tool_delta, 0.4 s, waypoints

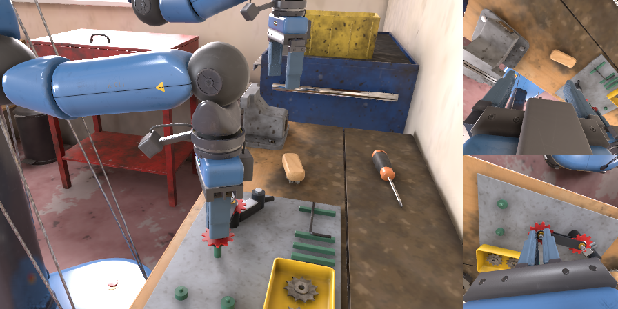R -15 335 441, 0 100 0, -22 0 98, 13. L 113 200 783, 0 100 0, 25 0 -97, 94. Base. Camera 1202, 1 45 90, 100 -2 0

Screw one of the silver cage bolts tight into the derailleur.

R500500500500500390500 L500500500 B500500500
